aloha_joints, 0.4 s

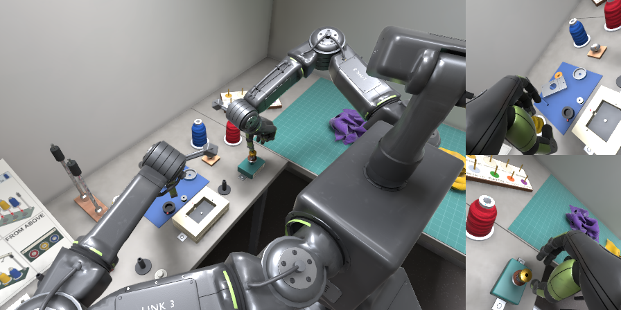R joints 107 18 -113 108 94 -106 168, 406 -130 127, -1 -2 -100, 13 -99 2, 32, tips 15 23 124, 24 70 126, 6 70 125, -10 40 66, -22 39 60. L joints 103 66 -95 132 -111 69 -126, 418 197 189, 1 1 -100, -95 30 0, 25, tips 17 -20 106, 17 -75 107, 6 -44 74, -10 -40 66, -21 -39 60. Torso joints 362. Base. Camera -17 401 782, 49 -49 -73, -69 -72 2
[1.805, 1.147, -1.657, 2.310, -1.936, 1.197, -2.195, 0.26, 0.017, -0.020, 0.106, 0.017, -0.075, 0.107, 0.006, -0.044, 0.074, -0.010, -0.040, 0.066, -0.021, -0.039, 0.060, 1.870, 0.308, -1.971, 1.892, 1.635, -1.851, 2.938, 0.34, 0.015, 0.023, 0.124, 0.024, 0.070, 0.126, 0.006, 0.070, 0.125, -0.010, 0.040, 0.066, -0.022, 0.039, 0.060, 0.362, 0.000, 0.000, 0.000]

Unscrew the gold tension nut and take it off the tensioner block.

[1.805, 1.147, -1.657, 2.307, -1.935, 1.196, -2.197, 0.26, 0.016, -0.019, 0.106, 0.017, -0.075, 0.107, 0.006, -0.044, 0.074, -0.010, -0.041, 0.066, -0.021, -0.039, 0.059, 1.871, 0.303, -1.980, 1.886, 1.642, -1.835, 2.949, 0.33, 0.015, 0.024, 0.124, 0.024, 0.070, 0.126, 0.006, 0.070, 0.125, -0.010, 0.041, 0.066, -0.021, 0.039, 0.060, 0.363, 0.000, 0.000, 0.000]
